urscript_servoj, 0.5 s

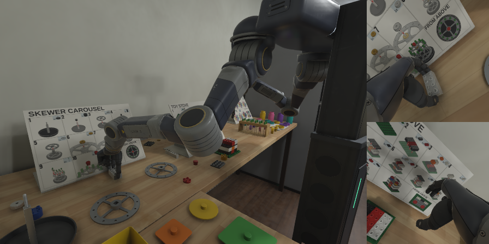R joints 44 52 -76 116 36 -86 35, 457 -94 196, 0 0 -100, 94 35 0, 71, tips 15 4 125, 24 89 125, 6 89 125, -10 40 66, -21 39 60. L joints 100 53 -88 71 70 -45 -25, 406 567 21, 0 0 -100, -99 -15 0, 61, tips 15 -9 124, 24 -85 126, 7 -84 126, -10 -40 66, -21 -40 59. Torso joints 630. Base. Camera -285 678 373, 83 -52 -21, -53 -85 2
servoj([0.7705, 0.9036, -1.3290, 2.0288, 0.6198, -1.5021, 0.6080]) # right
rq_move(68) # right
set_thumb([0.015, 0.004, 0.125]) # right
set_index([0.024, 0.089, 0.125]) # right
set_middle([0.006, 0.089, 0.125]) # right
set_ring([-0.010, 0.040, 0.066]) # right
set_little([-0.021, 0.039, 0.060]) # right
servoj([1.7515, 0.9296, -1.5391, 1.2349, 1.2150, -0.7921, -0.4450]) # left
rq_move(93) # left
set_thumb([0.015, -0.009, 0.124]) # left
set_index([0.024, -0.085, 0.126]) # left
set_middle([0.007, -0.084, 0.126]) # left
set_ring([-0.010, -0.040, 0.066]) # left
set_little([-0.021, -0.040, 0.059]) # left
set_torso([0.630])
set_base([0.000, 0.000, 0.0000])

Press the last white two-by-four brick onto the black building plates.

rq_move(69) # right
rq_move(140) # left
set_thumb([0.018, -0.045, 0.117]) # left
set_index([0.023, -0.067, 0.123]) # left
set_middle([0.005, -0.067, 0.121]) # left
set_ring([-0.010, -0.040, 0.063]) # left
set_little([-0.021, -0.040, 0.056]) # left
set_base([0.000, 0.000, 0.0001])
